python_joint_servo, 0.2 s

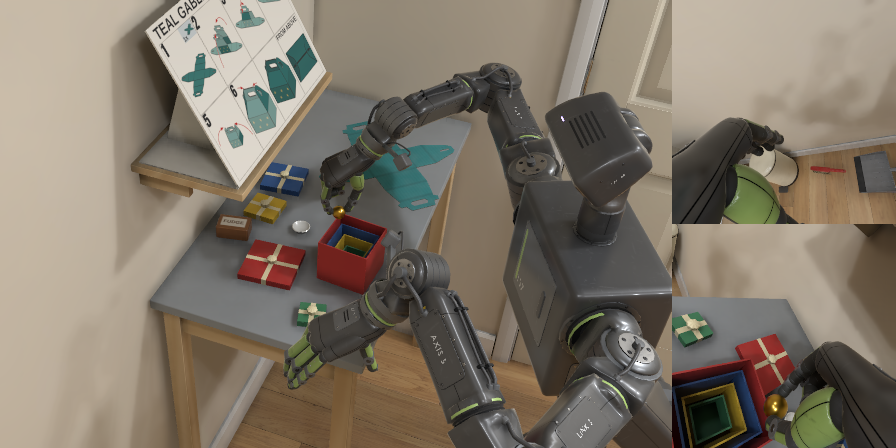R joints 70 94 -60 131 78 -64 30, 384 -346 990, 1 -3 -100, 98 19 1, 11, tips 15 29 124, 15 65 125, 7 44 63, -10 41 57, -22 41 51. L joints 106 48 -73 117 78 -97 66, 452 168 1115, 0 0 -100, -100 0 0, 96, tips 15 12 123, 21 -106 124, 4 -106 125, -13 -107 122, -28 -104 102. Torso joints 379. Base. Camera 573 978 2086, -11 -75 -65, -99 10 5
right.servo_j([1.230, 1.640, -1.051, 2.285, 1.369, -1.122, 0.520])
right.gripper.move(0.011)
right.move_thumb(0.015, 0.029, 0.124)
right.move_index(0.015, 0.065, 0.125)
right.move_middle(0.007, 0.044, 0.063)
right.move_ring(-0.010, 0.041, 0.057)
right.move_little(-0.022, 0.041, 0.051)
left.servo_j([1.843, 0.837, -1.276, 2.037, 1.356, -1.691, 1.150])
left.gripper.move(0.096)
left.move_thumb(0.015, 0.012, 0.123)
left.move_index(0.021, -0.106, 0.124)
left.move_middle(0.004, -0.106, 0.125)
left.move_ring(-0.013, -0.107, 0.122)
left.move_little(-0.028, -0.104, 0.102)
torso.move(0.379)
base.move(0.000, 0.000, 0.000)

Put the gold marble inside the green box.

right.servo_j([1.175, 1.649, -1.091, 2.399, 1.284, -1.066, 0.599])
right.gripper.move(0.000)
right.move_thumb(0.016, 0.039, 0.121)
right.move_index(0.016, 0.054, 0.122)
right.move_middle(0.007, 0.045, 0.063)
